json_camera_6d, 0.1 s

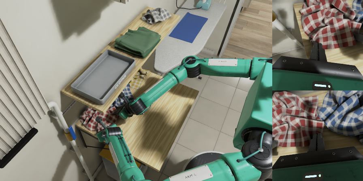R -107 132 1312, -55 23 80, 51 -66 55, 2. L -186 229 1232, -37 9 92, 81 -45 37, 3. Base. Camera 1110, -1 -64 -77
{"right": {"position": [-0.107, 0.132, 1.312], "rotation": [-0.659, -0.711, -0.245, 0.513, -0.663, 0.545], "gripper": 0.002}, "left": {"position": [-0.186, 0.229, 1.232], "rotation": [-0.448, -0.889, -0.091, 0.814, -0.448, 0.371], "gripper": 0.003}, "base": [0.000, 0.000, 0.000]}

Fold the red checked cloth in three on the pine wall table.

{"right": {"position": [-0.085, 0.132, 1.303], "rotation": [-0.679, -0.689, -0.255, 0.482, -0.680, 0.552], "gripper": 0.000}, "left": {"position": [-0.165, 0.237, 1.217], "rotation": [-0.454, -0.886, -0.093, 0.809, -0.454, 0.374], "gripper": 0.000}, "base": [0.000, 0.000, 0.000]}
